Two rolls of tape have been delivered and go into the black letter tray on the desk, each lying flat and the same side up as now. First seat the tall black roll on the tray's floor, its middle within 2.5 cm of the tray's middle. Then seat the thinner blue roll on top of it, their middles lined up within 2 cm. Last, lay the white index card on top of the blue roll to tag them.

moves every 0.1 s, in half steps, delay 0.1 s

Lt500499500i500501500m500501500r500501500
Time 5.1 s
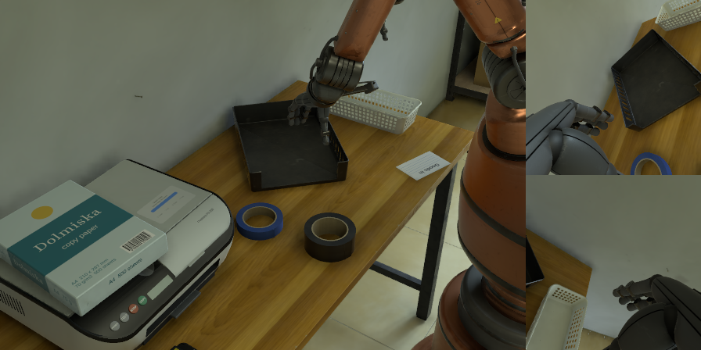C536 R564669643500600501452499588081t513490603i518589604m503590605r489590602e628583580 L517676530500600500548500412081t513510603i518411604m503411605r489410602e560564490

L506504495t500489501i500512501m500512500r500512500
L509514488501498502500i500513501r500512500
L514532482504496502500t500493500i500506500m500511500r500511500
R500498500 L522548473508494504500t500495500i500503500
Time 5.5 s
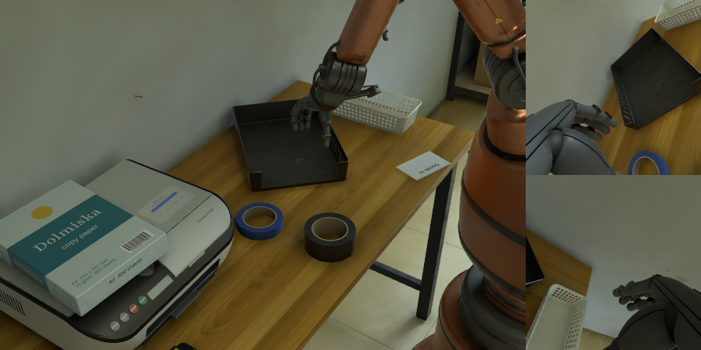C536 R564669643500600501452499588081t513490603i518589604m503590605r489590602e629583580 L518678528499600501549501413066t513501604i518423605m503421605r489421602e559565490

L529562462509492505500t500490501i500505501r500502500
L533574454508490507500t500497500i500501500
L534578450508488507500i500500499
R500500500 L534580450509488508500t500503500
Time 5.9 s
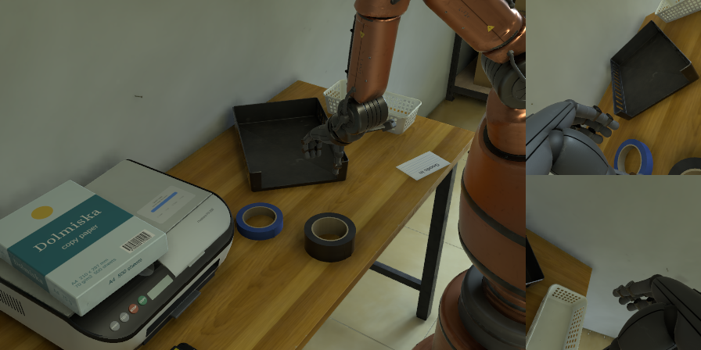C536 R564669643500600501452499588081t513490603i518589604m503590605r489590602e629583580 L524693520495600507554509416057t513495605i518425606m503424605r490424602e550573488

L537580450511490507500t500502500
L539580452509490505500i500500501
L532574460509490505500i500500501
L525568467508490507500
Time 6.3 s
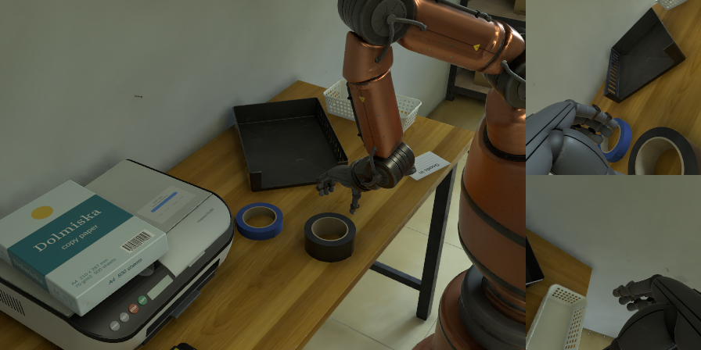C536 R564669643500600501452499588081t513490603i518589604m503590605r489590602e629583580 L532710510489599513560517422060t513497605i518424605m503425605r490424602e537593481

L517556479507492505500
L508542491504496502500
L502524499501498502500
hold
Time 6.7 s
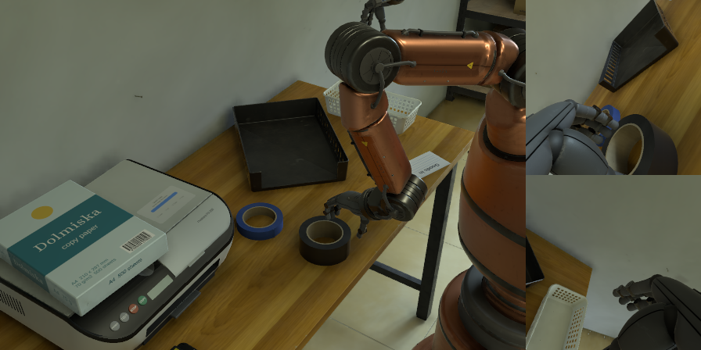C536 R564669643500600501452499588081t513490603i518589604m503590605r489590602e629583580 L534721506486598517563522426060t513497605i518424606m503425605r490424602e532610475

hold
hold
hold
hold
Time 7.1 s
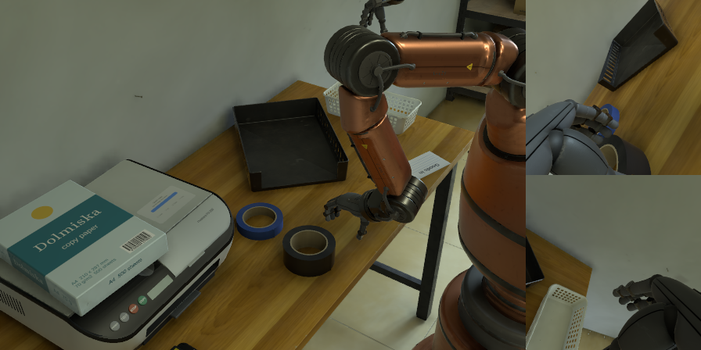C536 R564669643500600501452499588081t513490603i518589604m503590605r489590602e629583580 L534722506485598517563522426060t513497605i518424606m503425605r490424602e532612474

hold
L493500491
L482502481
L467502468
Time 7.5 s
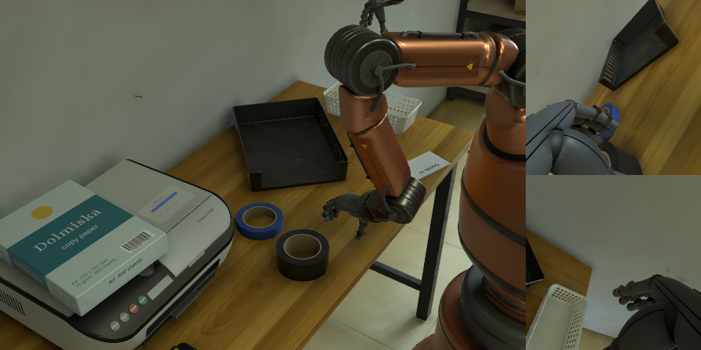C536 R564669643500600501452499588081t513490603i518589604m503590605r489590602e629583580 L533722505485598517563522426060t513497605i518424606m503425605r490424602e532611474

L454504457
L450504453503500500500
L451504454
L462504464
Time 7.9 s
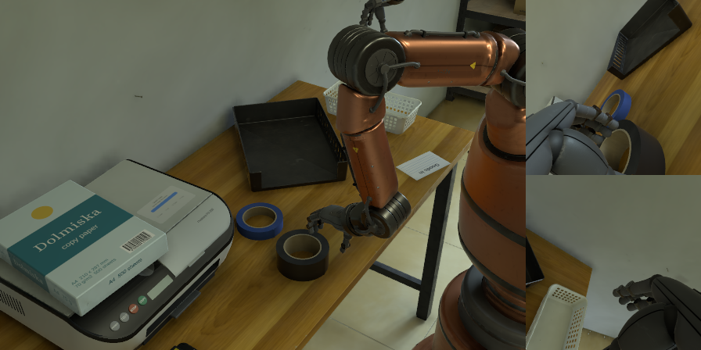C536 R564669643500600501452499588081t513490603i518589604m503590605r489590602e629583580 L523723496485597518563523426060t513497605i518424606m503425605r490424602e533610472

L477502477
L490500490
L498500497
hold
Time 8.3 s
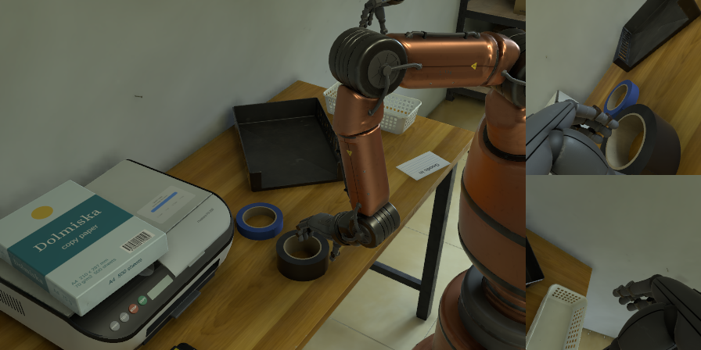C536 R564669643500600501452499588081t513490603i518589604m503590605r489590602e629583580 L518723492485597518563523426060t513497605i518424606m503425605r490424602e534611470

hold
L499512498497500500500t500495500i500503500m500505500r500505500
L496528495
L495542497i500503500m500505500r500505500
L499548498t500496500i500504500m500505500r500505500
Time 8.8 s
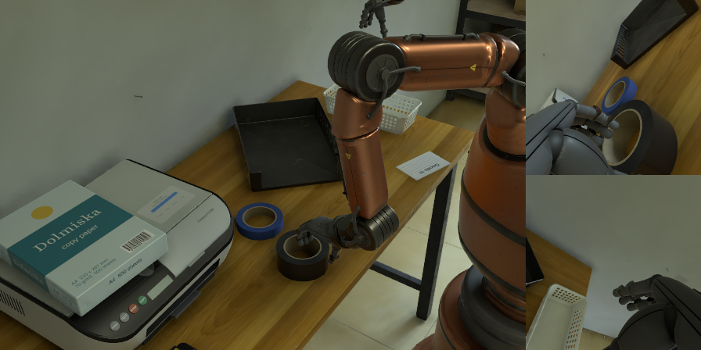C536 R564669643500600501452499588081t513490603i518589604m503590605r489590602e629583580 L518726491486598517563522426054t513494605i518427606m503428605r490427602e533613470

L500544500t500496500m500505500r500505500
L500532500t500496500i500504500m500505500r500505500
L502516499t500496500i500504500m500505500r500505500
L502504499t500496500i500504500m500505500r500505500
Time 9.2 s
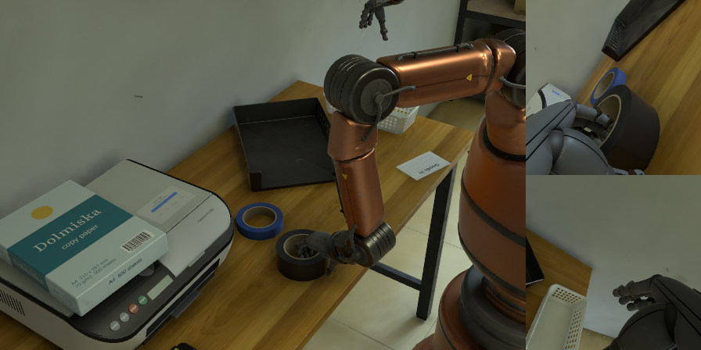C536 R564669643500600501452499588081t513490603i518589604m503590605r489590602e629583580 L517736491486598517563522426045t513490605i518431606m504434605r490433602e532622470

Lt500496500i500505500m500505500r500505500
Lt500496500i500505500m500505500r500505500
Lt500496500i500506500m500505500r500505500
L500500500t500496500i500506500m500505500r500505500
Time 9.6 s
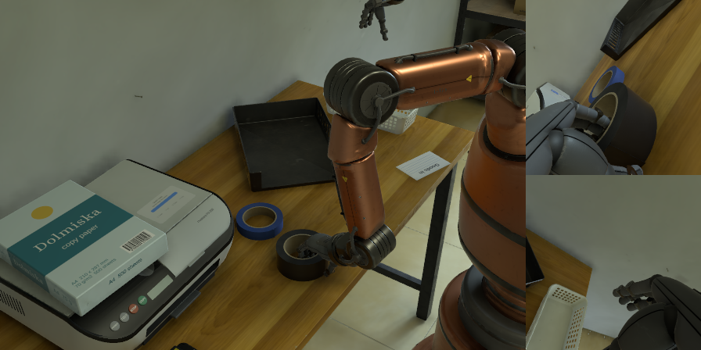C536 R564669643500600501452499588081t513490603i518589604m503590605r489590602e629583580 L518736491485598517563522426035t513485605i518436606m504440605r490439602e532623470

Lt500495500i500506500m500505500r500505500
Lt500495500i500507500m500505500r500500499
Lt500495500i500507500m500506500r500499500
Lt500495500i500507500m500506500
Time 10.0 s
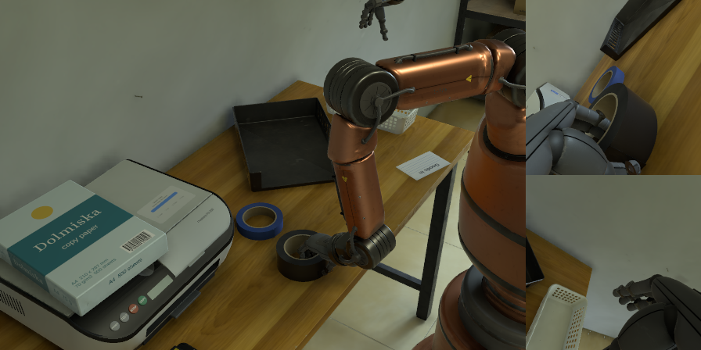C536 R564669643500600501452499588081t513490603i518589604m503590605r489590602e629583580 L517736491485598517563522426023t513480605i518444606m504446606r490443602e532623470

Lt499500500i500507500m500506500
Li500507499m500501499
Lt501485496i500508497m500505498r500502499
Lt503470489i499513494m500507496r500504499
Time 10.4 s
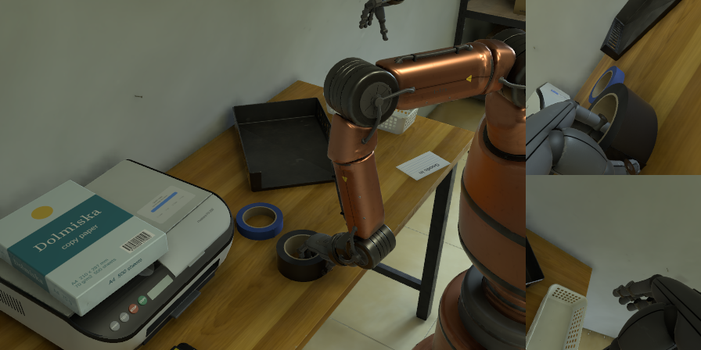C536 R564669643500600501452499588081t513490603i518589604m503590605r489590602e629583580 L517736491485598517563522426017t513480605i518450606m504451606r490442602e532623470

Lt503468487i499514493m500508496r500504499
Lt503473489i499514494
Lt502475490
hold
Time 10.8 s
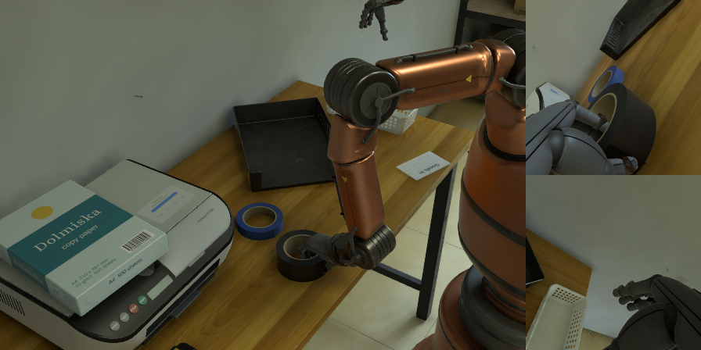C536 R564669643500600501452499588081t513490603i518589604m503590605r489590602e629583580 L518736491486598517563522426013t513476604i517450606m503450606r489444602e532623470

hold
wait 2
L500496500
hold
hold
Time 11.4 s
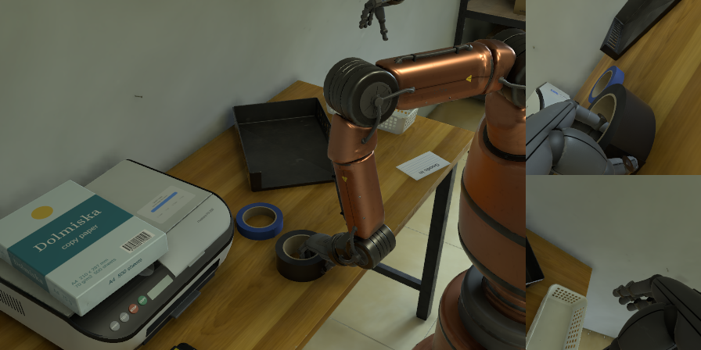C536 R564669643500600501452499588081t513490603i518589604m503590605r489590602e629583580 L517736491486598517563522426013t513476604i517450606m503450605r489444602e532623470

hold
L502486499
L500468500
L501446504
L500426510t501472488i500517492m501510495r500503499
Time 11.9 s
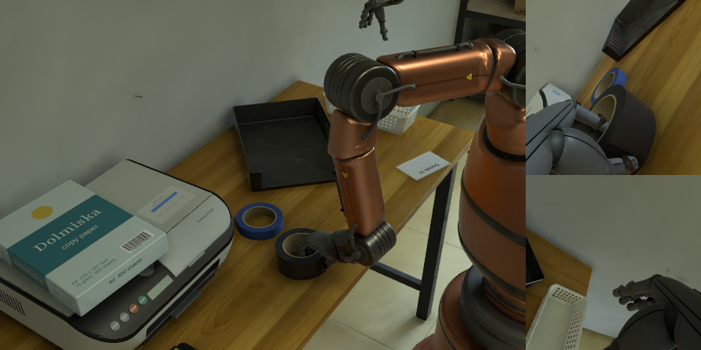C536 R564669643500600501452499588081t513490603i518589604m503590605r489590602e629583580 L518733491486598517563522426013t514476604i517450606m503450605r489444602e532620470

L499412521t502469486i500519491m501511495r500504499
L497410535t502466484i500521490
L498432562500498500500m501512494
L495462588r501504499
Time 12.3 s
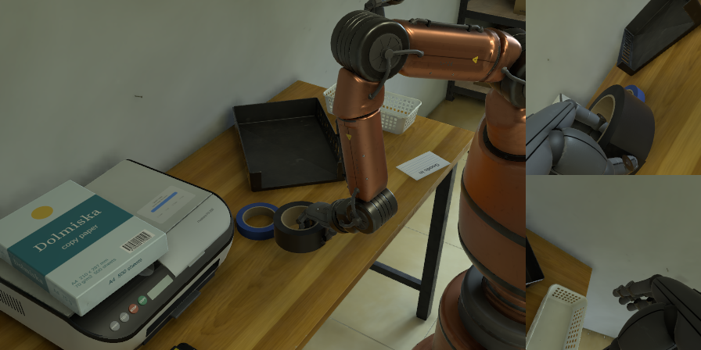C536 R564669643500600501452499588081t513490603i518589604m503590605r489590602e629583580 L517716495486598516564522426013t514475604i516450605m503451605r489445602e535602474

L495484601
L495494603501500502500
L496498605
L496498605501498502500
